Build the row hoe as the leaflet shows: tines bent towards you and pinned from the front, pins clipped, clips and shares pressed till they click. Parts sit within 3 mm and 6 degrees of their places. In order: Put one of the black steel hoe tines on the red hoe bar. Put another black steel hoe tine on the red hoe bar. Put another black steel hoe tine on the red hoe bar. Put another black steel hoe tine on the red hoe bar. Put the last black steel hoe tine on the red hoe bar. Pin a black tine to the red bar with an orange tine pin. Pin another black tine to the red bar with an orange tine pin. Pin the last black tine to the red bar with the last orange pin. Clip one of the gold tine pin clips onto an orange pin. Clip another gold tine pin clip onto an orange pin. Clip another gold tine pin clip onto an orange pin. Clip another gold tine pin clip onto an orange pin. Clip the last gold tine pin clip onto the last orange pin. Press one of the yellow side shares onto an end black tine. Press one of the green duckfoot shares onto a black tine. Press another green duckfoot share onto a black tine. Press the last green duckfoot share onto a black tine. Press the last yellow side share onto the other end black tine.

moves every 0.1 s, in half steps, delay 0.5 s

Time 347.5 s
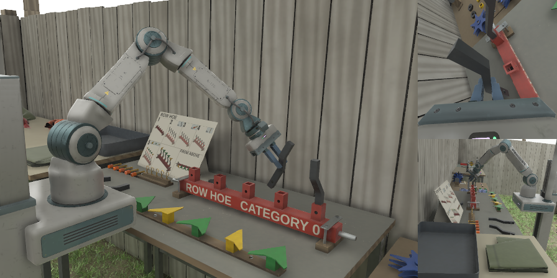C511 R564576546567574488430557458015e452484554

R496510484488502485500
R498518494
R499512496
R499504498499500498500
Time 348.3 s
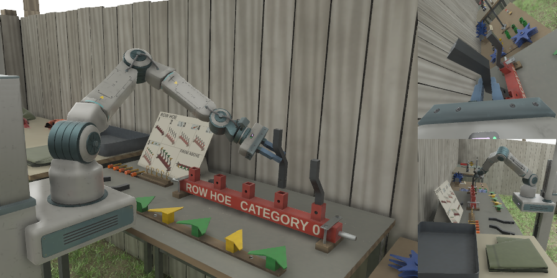C511 R561568534586543471449564442015e438500577

hold
R498498501
R496502500497502499500
R496504500497502497500
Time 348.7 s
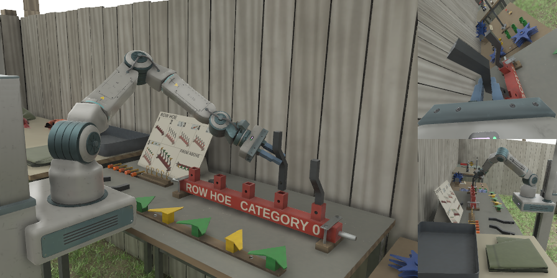C511 R561569534586542471449564442015e439501577

R496506501
R498506501
R497508499
R497508499
R497508499
R498504501
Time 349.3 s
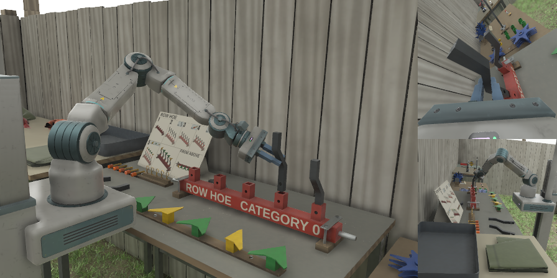C511 R561570534586541470449564442015e438504579

R498502501
hold
hold
hold
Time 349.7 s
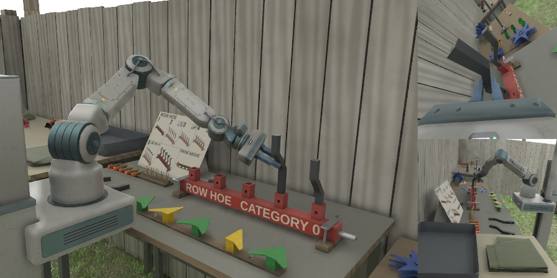C511 R560573534586541470449564442015e439506580

hold
hold
R496496501
hold
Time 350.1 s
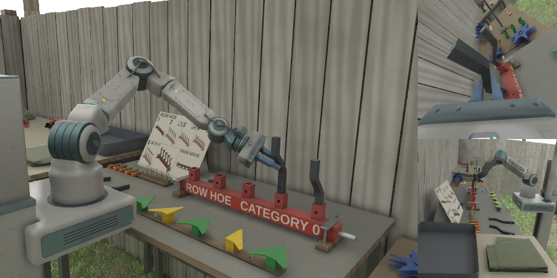C511 R560574534586541470450564442015e439507581

hold
R496510501
R496524500
R498536501
R498538501
R496534501500500500500
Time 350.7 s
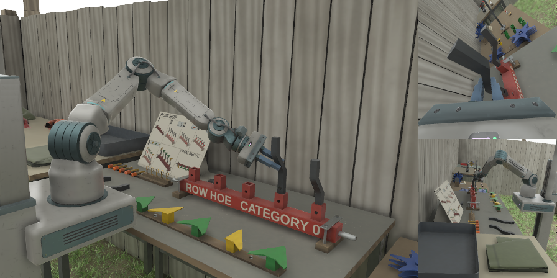C511 R560574534586540470450564442015e439507581

R496528501e505524509
R496524500e502524510
Re498512505
hold
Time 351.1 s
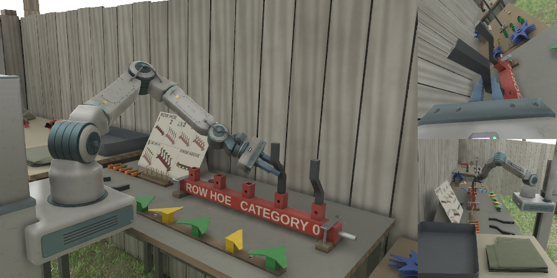C511 R560580534586540470450564442015e440511582

hold
R498498501500500500500
hold
hold
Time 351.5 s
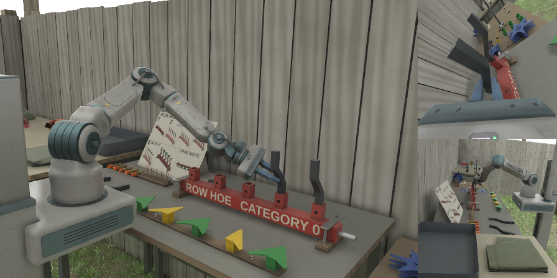C511 R561585534587540470450564442015e442516584

hold
hold
hold
R498498501
hold
R498498501500500500520
R500500500
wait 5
R488496502501500502500
R472490510
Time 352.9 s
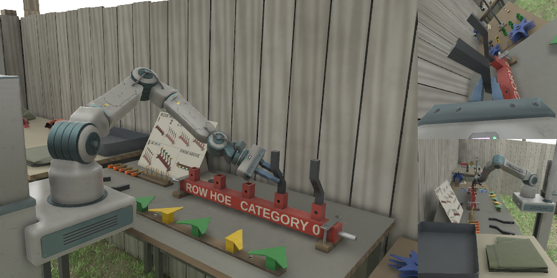C511 R560585534587539470450565442015e442516584

R453482522500498506500
R440480533499494513503
R431478538499488522500
R428480542501484525507
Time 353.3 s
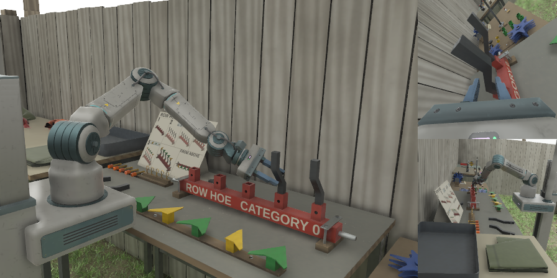C511 R560585534587540470450565442035e442516584

R423482541502482529500
R417482541500482530505
R415480540500482530500
R416482538500480530500
